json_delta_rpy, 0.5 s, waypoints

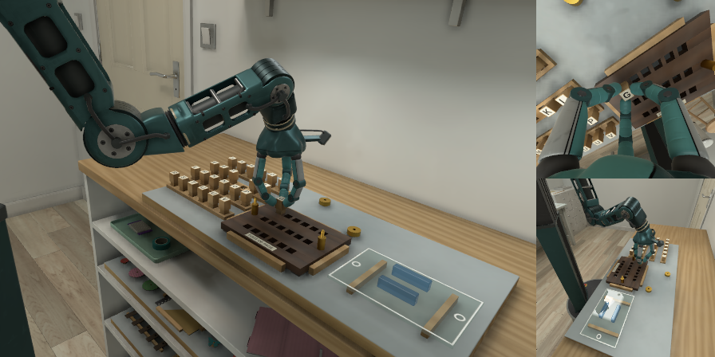R 317 -382 72, -9 -9 -99, -99 15 8, 17, tips 0 -16 152, 14 8 152, -15 9 152. Base. Camera -396 -437 402, 92 11 -37, 14 -99 6

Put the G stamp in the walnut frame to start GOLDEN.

{"arm": {"position": {"x": 0.2, "y": -0.1, "z": -9.7}, "rotation": {"roll": -0.1, "pitch": 0.0, "yaw": 0.1}, "grip": 0.15, "thumb": {"thumb_x": 0.0, "thumb_y": -3.1, "thumb_z": 0.5}, "index": {"index_x": 2.6, "index_y": 1.3, "index_z": 0.3}, "middle": {"middle_x": -2.4, "middle_y": 1.5, "middle_z": 0.4}}}
